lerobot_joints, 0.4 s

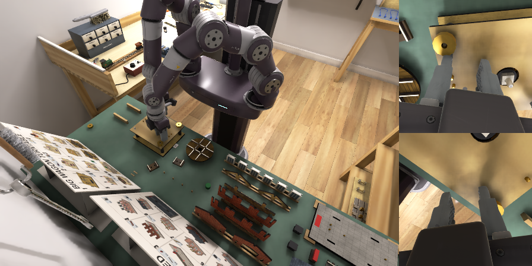R joints -1 -1 41 126 0 14 -50, 280 -188 842, -1 0 -100, 78 -62 -1, 34. L joints -40 31 26 85 1 38 24, 384 -90 842, 0 -1 -100, -27 -96 1, 34. Torso joints 640. Base. Camera 732 348 1508, -52 -36 -77, -57 82 1
{"right_j1.pos": -0.5, "right_j2.pos": -0.8, "right_j3.pos": 41.1, "right_j4.pos": 126.4, "right_j5.pos": -0.4, "right_j6.pos": 13.8, "right_j7.pos": -50.5, "right_grip.pos": 36, "left_j1.pos": -40.3, "left_j2.pos": 30.6, "left_j3.pos": 26.5, "left_j4.pos": 84.7, "left_j5.pos": 1.0, "left_j6.pos": 38.1, "left_j7.pos": 24.1, "left_grip.pos": 36, "t1.pos": 639.9, "forward.pos": 0.0, "left.pos": 0.0, "turn_left.pos": 0.0}

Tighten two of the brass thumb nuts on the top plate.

{"right_j1.pos": 5.8, "right_j2.pos": 0.2, "right_j3.pos": 40.5, "right_j4.pos": 125.1, "right_j5.pos": -0.3, "right_j6.pos": 14.0, "right_j7.pos": -56.9, "right_grip.pos": 37, "left_j1.pos": -37.5, "left_j2.pos": 31.6, "left_j3.pos": 25.9, "left_j4.pos": 83.5, "left_j5.pos": 0.3, "left_j6.pos": 39.3, "left_j7.pos": 22.0, "left_grip.pos": 36, "t1.pos": 640.0, "forward.pos": 0.3, "left.pos": 0.1, "turn_left.pos": 0.0}
